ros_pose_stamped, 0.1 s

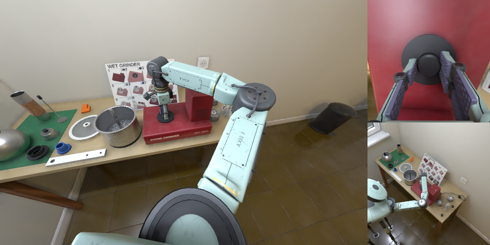R 705 178 892, 0 0 -100, 90 44 0, 38. Base. Head 8 47. Camera 235 11 1344, 68 9 -73, 14 -99 0
pose: {position: {x: 0.7047, y: 0.1780, z: 0.8915}, orientation: {x: -0.529, y: -0.849, z: -0.001, w: 0.002}}
gripper: {position: 0.0380}
base: {forward: 0.0000, left: 0.0000, turn_left: 0.000}
head: {pan: 0.139, tilt: 0.821}

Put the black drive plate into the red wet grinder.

pose: {position: {x: 0.7046, y: 0.1779, z: 0.8915}, orientation: {x: -0.529, y: -0.849, z: -0.001, w: 0.002}}
gripper: {position: 0.0562}
base: {forward: 0.0000, left: 0.0001, turn_left: 0.000}
head: {pan: 0.140, tilt: 0.820}
